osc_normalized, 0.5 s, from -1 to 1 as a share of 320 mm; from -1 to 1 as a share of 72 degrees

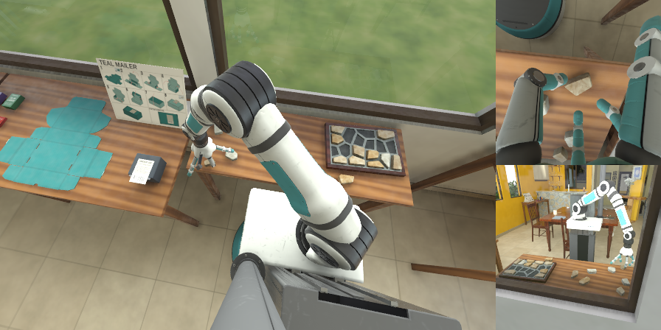R 353 455 56, 0 -1 -100, 74 67 -1, 66, tips 0 -41 147, 113 -36 130, 24 34 146, -24 33 147, -113 -37 129. Base. Camera -1 201 894, 38 7 -92, 17 -98 0

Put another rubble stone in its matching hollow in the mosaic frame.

[-0.003, 0.009, -0.025, 0.001, 0.002, -0.001, 0.16, 0.000, 0.000, 0.000, 0.000, 0.000, 0.000, 0.000, 0.000, 0.000, 0.003, -0.004, -0.002, 0.000, 0.000, 0.000, 0.000, 0.000, 0.000]
